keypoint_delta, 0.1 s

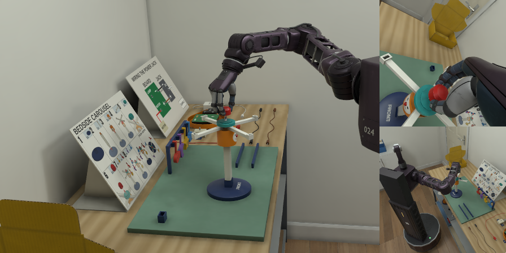R 75 448 1384, 2 100 0, -75 2 -67, 22, tips 13 21 104, 20 55 105, 6 56 105, -9 35 47, -19 35 42. Base. Camera 730, -2 34 94, 100 7 0

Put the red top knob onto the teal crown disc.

R500501501488501488510500507t501514496i499493497m500492497r500500500l500500500 B500500500
